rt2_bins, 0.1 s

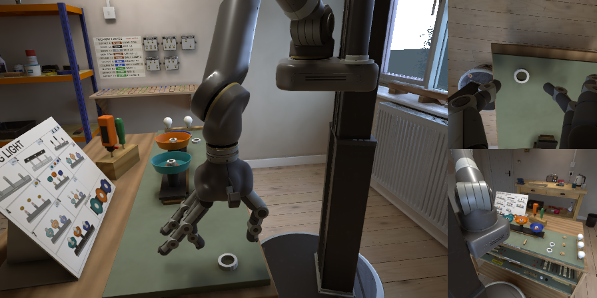R 238 598 93, 0 -1 -100, 94 35 0, 87, tips 0 -56 176, 30 122 159, 0 54 178, -30 122 159. Base. Camera 123 1091 476, 21 -91 -35, -98 -21 -3

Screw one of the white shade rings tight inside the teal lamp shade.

0 128 128 128 128 128 128 108 128 128 128 128 128 128 128 128 128 128 128 128 128 128 128
